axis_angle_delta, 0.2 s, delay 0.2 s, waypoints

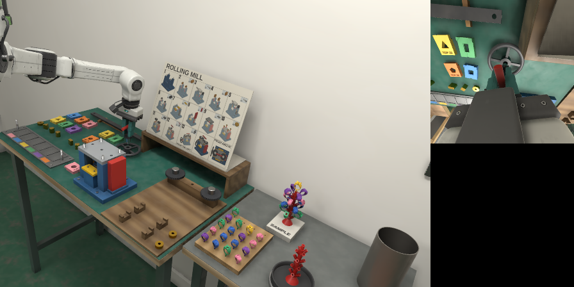R 864 258 96, -3 9 -100, 39 -91 -9, 17. Base. Camera 179 -851 741, 66 59 -46, 71 -70 12

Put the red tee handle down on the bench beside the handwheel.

position: -0.2 -0.1 -0.4; rotation: 0.64 0.53 -0.56 0.9; gripper: 0.0
base: 0.0 0.0 0.0
